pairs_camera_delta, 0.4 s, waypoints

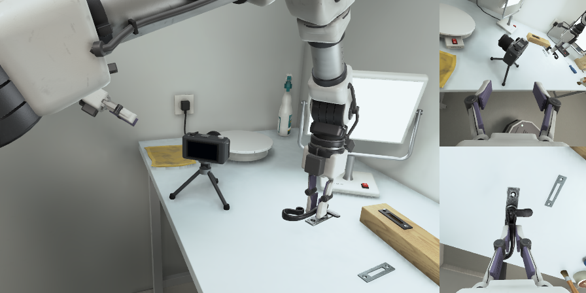R 202 128 744, -5 94 34, 72 27 -64, 10. L -234 -71 965, 84 51 15, 19 -3 -98, 78. Camera 495, 3 -94 -35

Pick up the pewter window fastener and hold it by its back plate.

R: position x=-78 y=-87 z=+16 rotation rx=-1.1 ry=+19.1 rz=+11.5 grip=-10 | L: position x=+48 y=+17 z=-30 rotation rx=+5.2 ry=+16.8 rz=-12.4 grip=-10
